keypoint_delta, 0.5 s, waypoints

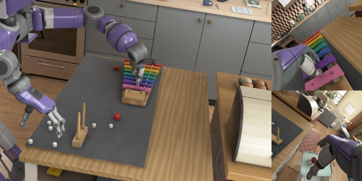R -203 670 950, 0 100 0, 99 0 -14, 96, tips 15 -12 123, 21 106 124, 4 106 125, -13 107 122. L 109 830 1622, 0 100 1, -12 1 -99, 26, tips 15 -25 124, 24 -67 125, 6 -65 124, -10 -42 57. Base. Camera 1767, 6 48 88, 99 -12 0

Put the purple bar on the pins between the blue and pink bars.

R500500500 L495474492498500496501500505t500501500i500500500m500495501r500502509 B500500500
